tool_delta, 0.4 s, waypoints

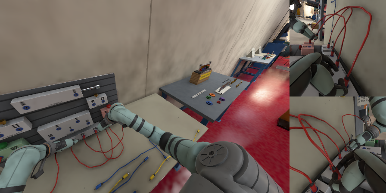R -225 507 384, -23 80 55, -79 18 -59, 3, tips 15 27 91, 15 47 92, 6 38 53. L -393 554 295, -33 82 47, -80 3 -60, 11, tips 14 -23 91, 14 -56 92, 5 -37 62. Base. Head -38 31. Camera 637, 3 57 82, 100 -5 0

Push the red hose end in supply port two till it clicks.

R500500500500500500497t501510495i502490494m500500500 L499500494500500500499t500500500i500500500m500501499 B500500500
